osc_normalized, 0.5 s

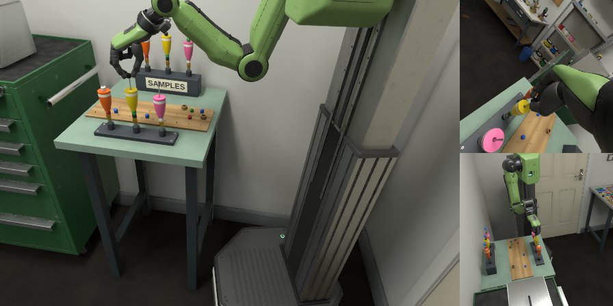R 513 -180 205, 5 -9 -99, 100 5 4, 8, tips 15 36 123, 24 59 125, 6 59 125, -10 41 61. Base. Camera 360 676 548, -14 -80 -59, -99 13 7

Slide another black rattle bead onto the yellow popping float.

[0.001, -0.002, -0.202, 0.000, 0.000, 0.000, 0.86, 0.000, 0.000, 0.000, 0.000, 0.000, 0.000, 0.000, 0.000, 0.000, 0.000, 0.000, 0.000, 0.000, 0.000, 0.000]
